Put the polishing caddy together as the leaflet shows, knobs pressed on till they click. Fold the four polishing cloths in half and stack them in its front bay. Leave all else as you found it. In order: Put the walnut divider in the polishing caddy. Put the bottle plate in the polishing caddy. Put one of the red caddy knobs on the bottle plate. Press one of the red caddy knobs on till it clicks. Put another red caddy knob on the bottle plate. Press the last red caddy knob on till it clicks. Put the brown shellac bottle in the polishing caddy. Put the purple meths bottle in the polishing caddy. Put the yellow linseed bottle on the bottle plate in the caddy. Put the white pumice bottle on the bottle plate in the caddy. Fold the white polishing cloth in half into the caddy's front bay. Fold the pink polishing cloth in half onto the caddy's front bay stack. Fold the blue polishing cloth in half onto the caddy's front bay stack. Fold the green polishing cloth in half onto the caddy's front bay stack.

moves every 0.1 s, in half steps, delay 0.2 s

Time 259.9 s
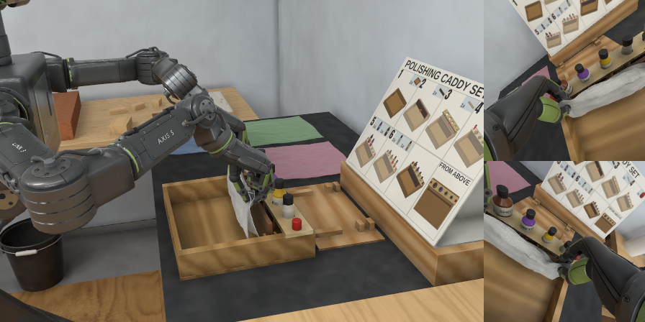C522 R498614484498600506597500525000t515539623i524553625m506555624r490543556l478541551e432574412 L488613532501600495402500478000t515459623i524446626m506445623r490457556l478458551e434570602

R494508501 L494508502
R494508501 L494508502
R494508501 L494508501
R494508501 L494510501
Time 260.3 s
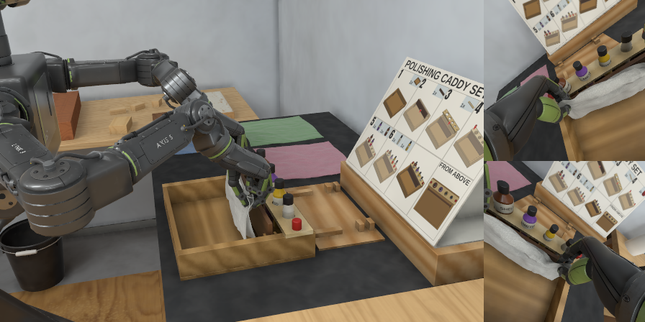C522 R498617484498600506597500525000t515539623i524553625m506555624r490543556l478541551e431574411 L487616532501600495402500478000t516459623i524446626m506445623r490457556l478458551e434571602

R494508501 L494508501
R493508499 L492508501
R491508499 L491508499
R491506499 L491508499
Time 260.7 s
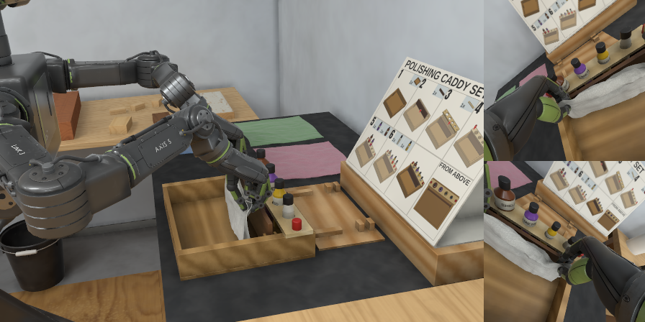C522 R497619483498600506597500525000t515539623i524553625m506555624r490543556l478541551e430575411 L486618532501600495402500478000t516459623i524446626m506445623r490457556l478458551e434572602

R491506499 L491506499
R491506499 L489506500
R489506500 L489504500
R489506500 L489504500
